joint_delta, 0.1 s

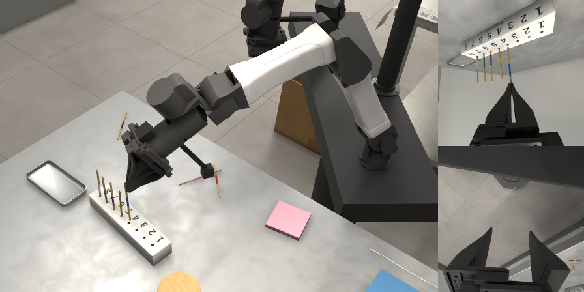R joints 53 32 68 79 92 50, 270 27 106, 4 0 -100, -5 100 0, 75. L joints -19 31 78 14 92 -1, 614 498 136, 78 30 -55, -34 94 3, 3. Camera 499 1192 885, -5 -73 -68, -100 4 4

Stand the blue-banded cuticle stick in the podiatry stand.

L500500507495500500497
